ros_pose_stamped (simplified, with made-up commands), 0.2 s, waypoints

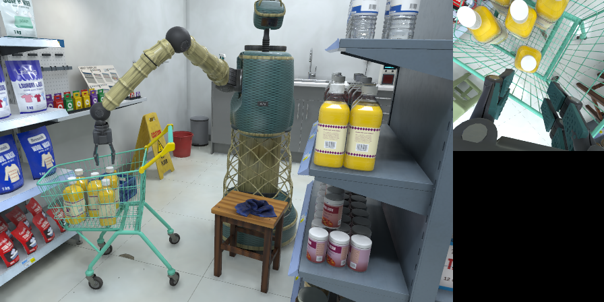R 655 -733 694, -1 0 -100, -43 90 1, 55. Base. Camera 2031 -23 1195, -95 -9 -29, -10 99 2
pose: {position: {x: 0.6547, y: -0.7331, z: 0.6936}, orientation: {x: 0.222, y: -0.975, z: -0.003, w: 0.006}}
gripper: {position: 0.0553}
base: {forward: 0.0000, left: 0.0000, turn_left: 0.000}

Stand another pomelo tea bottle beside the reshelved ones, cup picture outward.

pose: {position: {x: 0.6498, y: -0.7463, z: 0.6324}, orientation: {x: 0.222, y: -0.975, z: 0.000, w: 0.000}}
